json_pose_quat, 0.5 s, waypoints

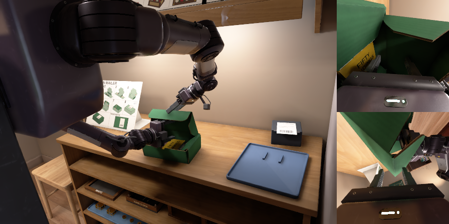R 599 -17 997, -23 76 -60, -95 -3 32, 52. L 593 -8 903, 95 -23 -19, 19 -3 98, 69. Base. Camera -259 -533 1368, 79 50 -35, 49 -86 -12
{"right": {"position": [0.599, -0.017, 0.997], "rotation": [0.188, -0.593, 0.671, 0.404], "gripper": 0.052}, "left": {"position": [0.593, -0.008, 0.903], "rotation": [0.502, 0.605, 0.480, 0.389], "gripper": 0.069}, "base": [0.000, 0.000, 0.000]}

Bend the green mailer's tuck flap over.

{"right": {"position": [0.596, -0.016, 0.990], "rotation": [0.213, -0.608, 0.664, 0.380], "gripper": 0.032}, "left": {"position": [0.595, -0.007, 0.903], "rotation": [0.507, 0.601, 0.475, 0.396], "gripper": 0.031}}
